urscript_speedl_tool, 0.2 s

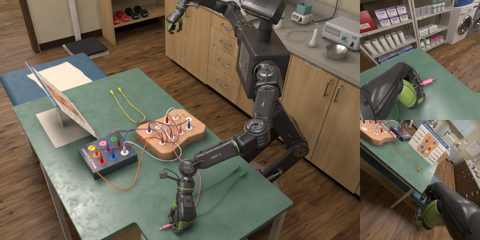R -17 880 1911, 1 100 -1, -76 0 -65, 11, tips 17 28 107, 17 66 108, 6 43 74, -10 40 66, -21 39 60. L -16 1094 751, -43 89 -17, -37 -1 93, 0, tips 18 -36 105, 19 -54 107, 7 -43 74, -10 -40 66, -22 -39 60. Base. Camera 1989, 1 62 78, 100 -1 0

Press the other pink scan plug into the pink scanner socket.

speedl(in_tool([0.000, 0.000, 0.000, 0.00, 0.00, 0.00]), a=5) # right
rq_move(225) # right
set_thumb([0.000, 0.000, 0.000]) # right
set_index([0.000, 0.000, 0.000]) # right
set_middle([0.000, 0.000, 0.000]) # right
set_ring([0.000, 0.000, 0.000]) # right
set_little([0.000, 0.000, 0.000]) # right
speedl(in_tool([0.003, -0.001, -0.005, 0.00, 0.00, 0.00]), a=5) # left
rq_move(254) # left
set_thumb([0.004, -0.043, -0.028]) # left
set_index([0.004, 0.041, -0.028]) # left
set_middle([0.000, 0.000, -0.010]) # left
set_ring([0.000, 0.000, -0.010]) # left
set_little([0.001, -0.002, -0.014]) # left
set_base([0.000, 0.000, 0.00])
